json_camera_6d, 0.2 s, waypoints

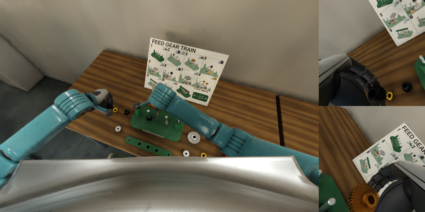R -10 -18 616, 0 51 86, -2 -86 51, 58, tips 15 9 124, 24 82 125, 7 82 125. L -231 3 591, 0 50 87, 2 87 -50, 21, tips 15 -27 124, 24 -63 125, 6 -63 126. Base. Camera 697, 0 -50 -87
{"right": {"position": [-0.010, -0.018, 0.616], "rotation": [-1.000, 0.019, -0.014, -0.023, -0.862, 0.507], "gripper": 0.058, "thumb": [0.015, 0.009, 0.124], "index": [0.024, 0.082, 0.125], "middle": [0.007, 0.082, 0.125]}, "left": {"position": [-0.231, 0.003, 0.591], "rotation": [1.000, -0.019, 0.014, 0.024, 0.866, -0.500], "gripper": 0.021, "thumb": [0.015, -0.027, 0.124], "index": [0.024, -0.063, 0.125], "middle": [0.006, -0.063, 0.126]}, "base": [0.000, 0.000, 0.000]}

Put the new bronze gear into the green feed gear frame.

{"right": {"position": [-0.012, -0.019, 0.614], "rotation": [-1.000, 0.020, -0.012, -0.023, -0.862, 0.507], "gripper": 0.043, "thumb": [0.016, 0.032, 0.121], "index": [0.023, 0.071, 0.124], "middle": [0.006, 0.071, 0.123]}, "left": {"position": [-0.233, 0.004, 0.591], "rotation": [1.000, -0.021, 0.011, 0.023, 0.866, -0.499], "gripper": 0.006, "thumb": [0.017, -0.044, 0.119], "index": [0.022, -0.051, 0.121], "middle": [0.006, -0.058, 0.124]}, "base": [-0.008, 0.038, -0.093]}
